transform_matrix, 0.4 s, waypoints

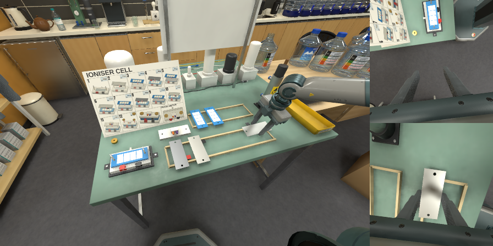R 560 -432 820, 17 2 -99, -97 -17 -17, 55. L 472 402 1115, 0 0 -100, -99 -15 0, 66. Base. Camera 135 -11 1336, 70 -9 -71, -13 -99 0
right matrix: 0.166 -0.971 0.169 0.560 -0.986 -0.165 0.020 -0.432 0.009 -0.170 -0.985 0.820; gripper: 0.055
left matrix: 0.155 -0.988 -0.001 0.472 -0.988 -0.155 -0.002 0.402 0.002 0.001 -1.000 1.115; gripper: 0.066
base: 0.000 0.000 0.000

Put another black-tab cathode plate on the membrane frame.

right matrix: 0.411 -0.899 0.149 0.558 -0.911 -0.406 0.063 -0.418 0.004 -0.162 -0.987 0.876; gripper: 0.044
left matrix: 0.155 -0.988 -0.001 0.472 -0.988 -0.155 -0.003 0.402 0.003 0.002 -1.000 1.115
